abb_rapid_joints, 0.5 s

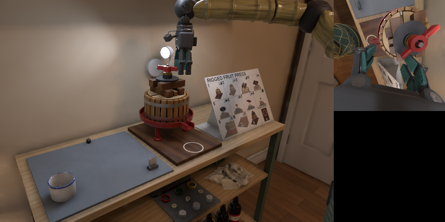R joints 129 44 61 91 116 90 -7, 783 -281 1064, 1 0 -100, 73 -68 0, 75. Torso joints 498. Camera 228 542 1274, 56 -74 -37, -79 -62 3
MoveAbsJ [128.6,44.0,61.3,90.5,116.4,89.7,-7.3], vmax, fine, tool0;
g_MoveTo 75.2;
Set_torso [498.0];

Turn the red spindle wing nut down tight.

MoveAbsJ [124.7,35.5,63.8,83.8,118.0,89.1,-15.4], vmax, fine, tool0;
g_MoveTo 74.8;
